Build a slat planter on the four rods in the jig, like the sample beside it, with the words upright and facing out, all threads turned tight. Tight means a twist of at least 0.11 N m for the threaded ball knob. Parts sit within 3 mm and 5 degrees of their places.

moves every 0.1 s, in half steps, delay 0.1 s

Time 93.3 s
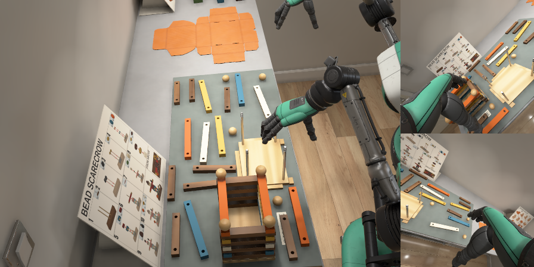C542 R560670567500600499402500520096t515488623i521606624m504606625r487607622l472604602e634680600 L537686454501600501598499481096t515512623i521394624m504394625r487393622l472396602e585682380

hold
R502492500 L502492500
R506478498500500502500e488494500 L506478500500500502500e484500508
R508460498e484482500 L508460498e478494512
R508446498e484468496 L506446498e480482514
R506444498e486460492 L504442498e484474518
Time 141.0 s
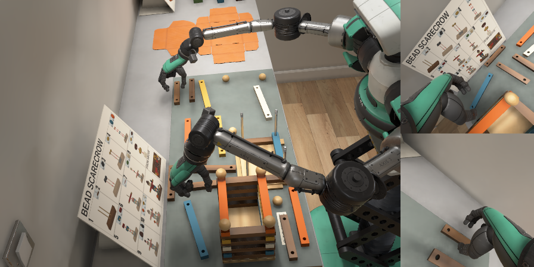C542 R449739594499600499400499495044t515517624i524576626m506576625r491540566l479539559e558687600 L476709432532595493594468491044t515483624i523424625m506424625r490460566l479461559e560679402

L482490496468424508500e476474542
L482480494470428516500e480472540
L484476494472434522500e484476536
L486474492474444524500e490476530
L488476494478456524500
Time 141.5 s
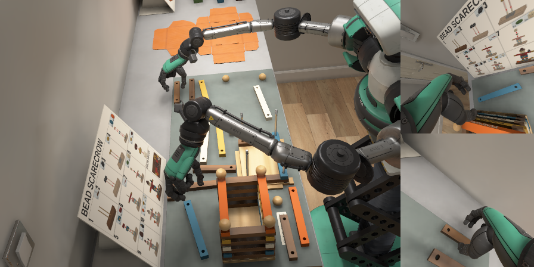C542 R449739594499600498400499495044t514517624i524576626m506576625r491540566l479539559e558687600 L472705431527596488582484555044t515483624i523424625m506424625r490460566l479461559e554672412

L490478494484468520500
L494486496492480512500
L498494498496492506500
hold
hold
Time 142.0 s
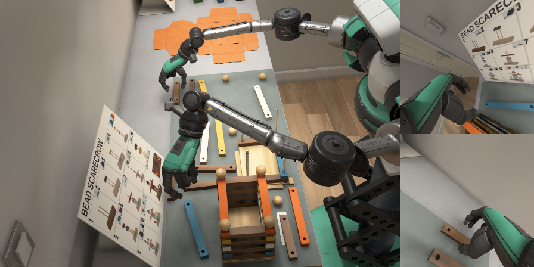C542 R449739594499600498400499495044t515517624i524576626m506576625r491540566l479539559e558687600 L469702430518597483570500572044t515483624i523424625m506424625r490460566l479461559e553670416

hold
L500532500
L500570498
L502604498
L500618498e502546486
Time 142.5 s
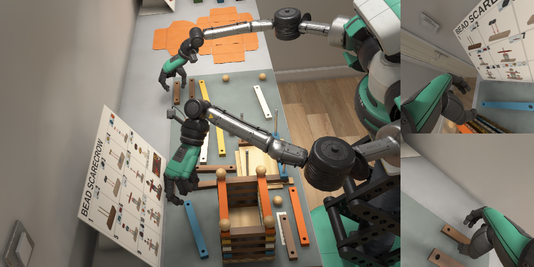C542 R449739594499600498400499495044t514517624i524576626m506576625r491540566l479539559e558687600 L470711429518597483570500572044t515483624i523424625m506424625r490460566l479461559e553673415

L500626500e502548492
L502624500e500548498
L502602500
L502574500
L500538500
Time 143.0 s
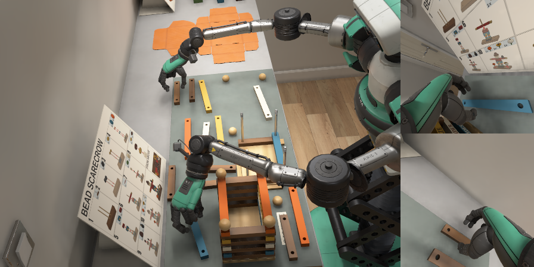C542 R449739594499600498400499495044t514517624i524576626m506576625r491540566l479539559e558687600 L470741429518597483570500572044t515483624i523424625m506424625r490460566l479461559e553686414

hold
hold
L502498500
hold
L500502500
L500512500
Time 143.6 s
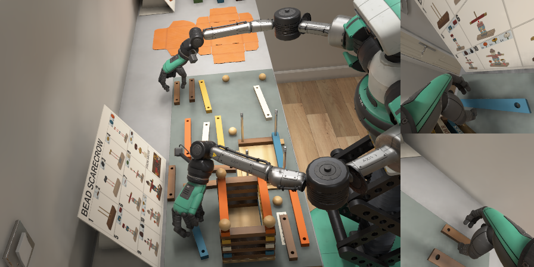C542 R449739594499600498400499495044t514517624i524576626m506576625r491540566l479539559e558687600 L470743429518597483570500572044t515483624i523424625m506424625r490460566l479461559e553687414

L500522498
L500524498
L502520500
L502512500
L500508500
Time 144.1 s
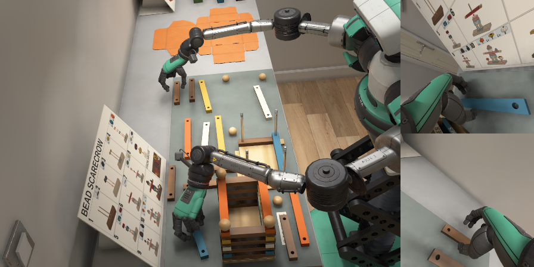C542 R449739594499600498400499495044t514517624i524576626m506576625r491540566l479539559e558687600 L470747429518597483570500572044t515483624i523424625m506424625r490460566l479461559e553689414

L496506498
L492508498
L486506498
L484502496
L482500496
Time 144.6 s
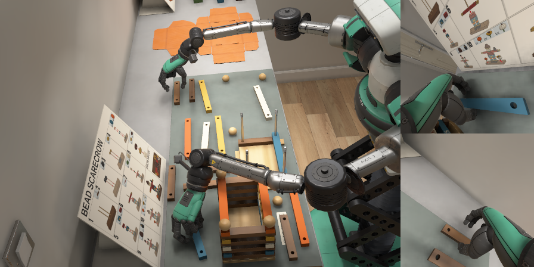C542 R449739594499600499400499495044t515517624i524576626m506576625r491540566l479539559e558687600 L468750429518597483570500572044t515483625i523424625m506424625r490460566l479461559e552690417

L478500494
L468500492
L462498488
L474494494500500500500
L492488498
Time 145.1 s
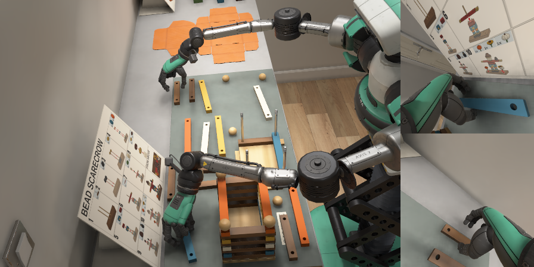C542 R449739594499600499400499495044t515517624i524576626m506576625r491540566l479539559e558687600 L461750427519597483570499572044t515483625i523424625m506424625r490460566l479461559e550691423

L502478502504510504500
L504472502508520508500
L504472504514534510500e528486424
L504480508518544512500e536490418
L504484510522550512500e542496420
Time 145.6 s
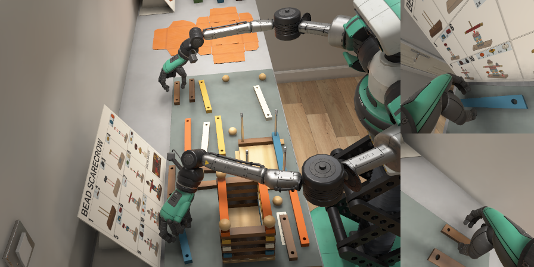C542 R449739594499600498400499495044t515517624i524576626m506576625r491540566l479539559e558687600 L460744427511599487581499559044t515483625i523424625m506424625r490460566l479461559e554688411

L504486510524550512500
L502488506520540508500
L502490504514530506500
L500494504508516504500
L500498502504506502500
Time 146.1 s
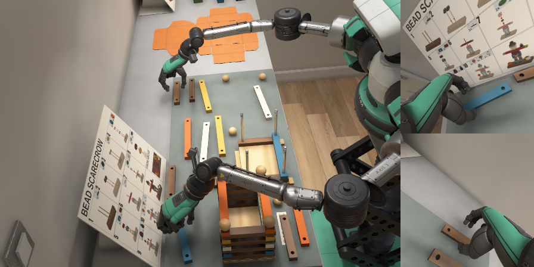C542 R449739594499600498400499495044t515517624i524576626m506576625r491540566l479539559e558687600 L460742430501600500596499529044t515483625i523424625m506424625r490460566l479461559e561689401

hold
hold
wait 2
L502500498
L502502498
hold
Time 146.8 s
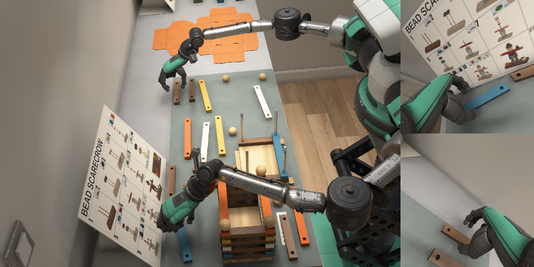C542 R449739594499600498400499495044t515517624i524576626m506576625r491540566l479539559e558687600 L460742430500600502596499526044t515483625i523424625m506424625r490460566l479461559e562689400

hold
hold
L502512500500506498500t500495500i500505500m500504500
L502526502500510498500
L502536502500508500500t500495500i500505500m500504500
L500534502t500495500i500505500m500504500
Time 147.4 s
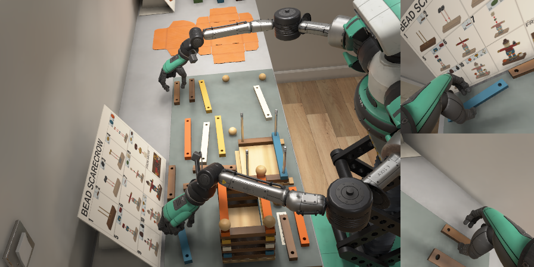C542 R449739594499600498400499495044t515517624i524576626m506576625r491540566l479539559e558687600 L461745430501600501598499522036t515479625i523428625m506427625r490460566l479461559e562690400

L500528500t500496500i500505500m500504500
L500518500t500496500i500505500m500504500
Lt500495500i500505500m500504500
L500504500t500495500i500505500m500504500
Lt500495500i500505500m500504500
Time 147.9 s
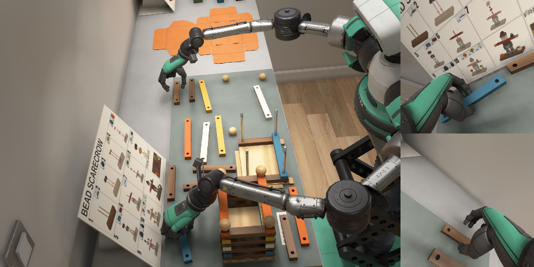C542 R449739594499600498400499495044t515517624i524576626m506576625r491540566l479539559e558687600 L461751430501600501598499522023t515472625i523436625m506433625r490460566l479461559e562693400

Lt499500500i500505500m500504500
Li500500499m500504501
Li500500499m500504500
Lm500505500
Lt501488497i499506499m500504498
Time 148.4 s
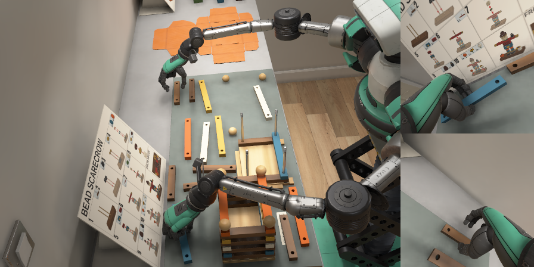C542 R449739594499600498400499495044t515517624i524576626m506576625r491540566l479539559e558687600 L461751430501600501598499522020t515473625i524437625m506439626r490460566l479461559e562693401

Lt502483495i499508498m500505497r500500498l502503499
hold
Lt501485496
Lt501486496i499507498m500506497l501502501
hold
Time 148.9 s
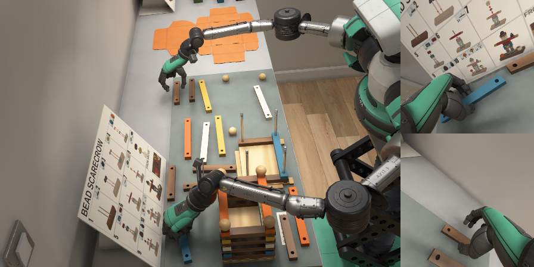C542 R449739594499600498400499495044t515517624i524576626m506576625r491540566l479539559e558687600 L461751430501600501598499522017t515471624i524438625m506438625r490460564l480464559e562693401

Ll501501502
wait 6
L500498502
hold
hold
hold
L506466506500502500500
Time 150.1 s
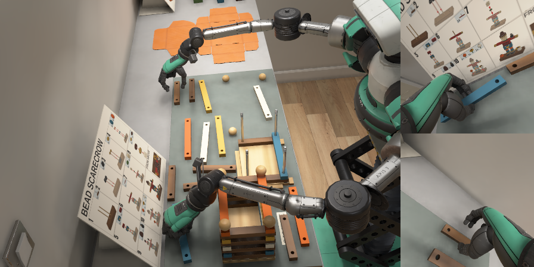C542 R449739594499600498400499495044t514517624i524576626m506576625r491540566l479539559e558687600 L460751430501600501598499522017t515471624i524438625m506438625r490460564l481465560e562693401

L514430516e504470488
L526400532500504500500e508460484
L538390546500504500500e508458486
L544386554500504500500e506458490
L546384556500504500500e504458494
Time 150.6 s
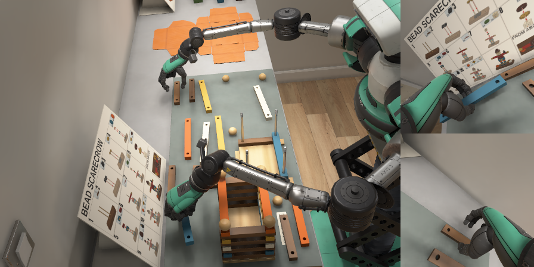C542 R449739594499600498400499495044t514517624i524576626m506576625r491540566l479539559e558687600 L465734436500600502598499519017t515471624i524438625m506438625r490460564l481465560e563686398

L546388558500506498500e498458502
L548390560500506498500
L558406572500506498500
L570428586500508498500
L578456596500508498500
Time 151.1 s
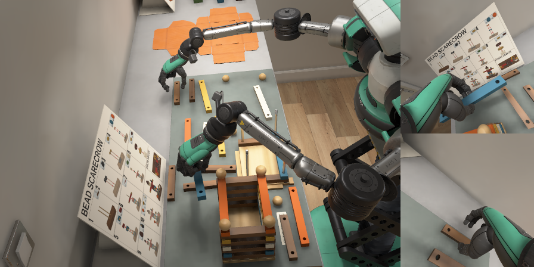C542 R449739594499600498400499495044t515517624i524576626m506576625r491540566l479539559e558687600 L477706452500600502599500515017t515471624i524438625m506438625r490460564l481465560e563676398

L582478602500508500500e488482518
L584500604500508500500e484486524
L584514604500510498500
L582524604500510498500
L580530598500508498500
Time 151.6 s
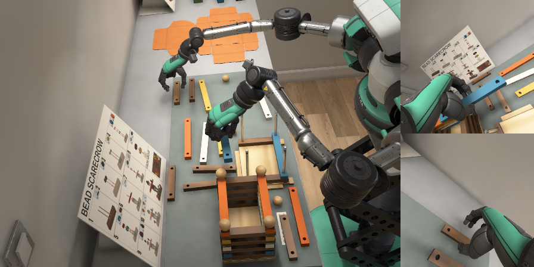C542 R449739594499600498400499495044t514517624i524576626m506576625r491540566l479539559e558687600 L499702480500600501600500507017t515471624i524438625m506438625r490460564l481465560e558673406

L562534574500506498500
L540534548
L518522522502502500500
L506508508502502500500
L500500498
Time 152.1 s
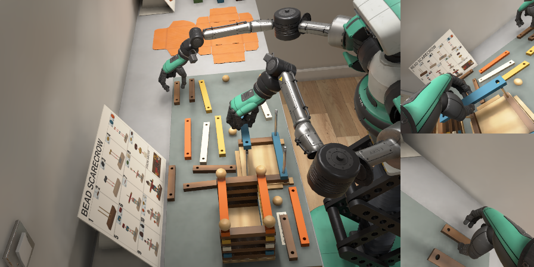C542 R449739594499600498400499495044t515517624i524576626m506576625r491540566l479539559e558687600 L510709494501600501600499503017t515471624i524438625m506438625r490460564l481465560e554675412

hold
hold
L500504500502500504500
L502508498504500506500e506500488
L504512498506500508500
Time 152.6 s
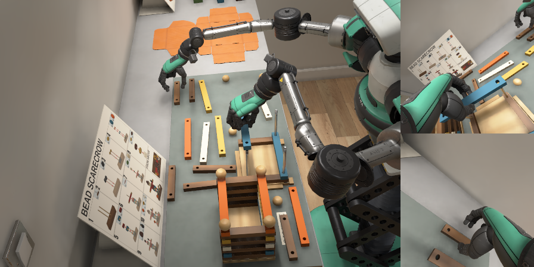C542 R449739594499600498400499495044t514517624i524576626m506576625r491540566l479539559e558687600 L510710494500600502600500503017t515471624i524438625m506438625r490460564l481465560e555675411

L502510498
L502512500502500504500
L500510500
L500512500
L502512500
